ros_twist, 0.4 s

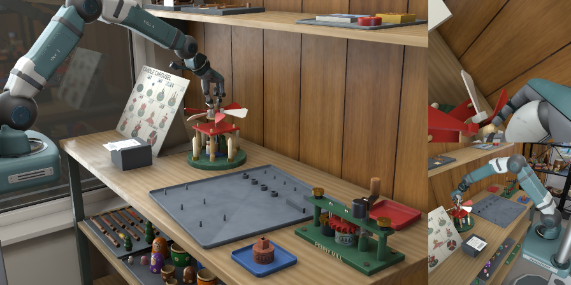R 719 73 203, 3 -9 -100, 98 22 1, 6, tips 16 31 124, 16 60 126, 6 44 66. Base. Camera -173 -1428 637, 48 82 -31, 86 -51 -3

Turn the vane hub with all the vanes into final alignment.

twist: {linear: {x: -0.003, y: 0.002, z: -0.001}, angular: {x: -0.52, y: -0.20, z: 0.69}}
gripper: {position: 0.000}
thumb: {thumb_x: 0.000, thumb_y: 0.000, thumb_z: 0.000}
index: {index_x: 0.000, index_y: 0.000, index_z: 0.000}
middle: {middle_x: 0.000, middle_y: 0.000, middle_z: 0.000}
cmd_vel: {linear: {x: 0.000, y: 0.000}, angular: {z: 0.000}}
